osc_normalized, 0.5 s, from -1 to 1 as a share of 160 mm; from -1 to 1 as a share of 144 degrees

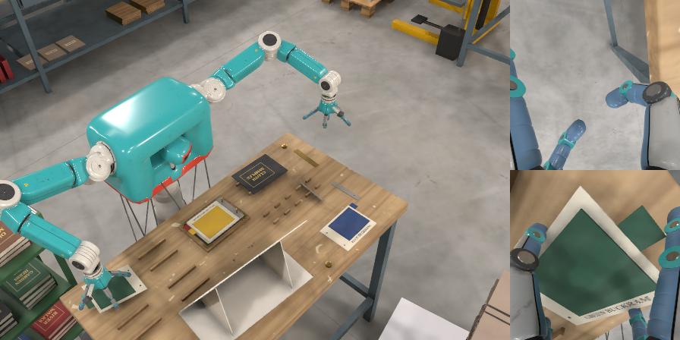R 291 -485 36, 1 6 -100, -99 14 0, 124, tips 0 -68 124, 89 0 115, 0 69 124, -89 0 115. L 354 635 63, 0 -1 -100, 45 -89 1, 33, tips 0 24 112, 96 0 109, 0 -23 111, -96 0 109. Base. Camera 1313 -795 1494, -50 50 -71, 74 67 -4

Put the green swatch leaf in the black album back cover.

[-0.003, 0.001, 0.142, 0.000, 0.000, 0.000, -0.74, 0.000, 0.000, 0.000, -0.038, 0.000, 0.017, 0.000, 0.000, 0.000, 0.046, 0.000, 0.023, 0.000, 0.000, 0.000, 0.000, 0.000, 0.000, 0.47, 0.000, 0.000, 0.000, 0.000, 0.000, 0.000, 0.000, 0.000, 0.000, 0.000, 0.000, 0.000, 0.000, 0.000, 0.000]
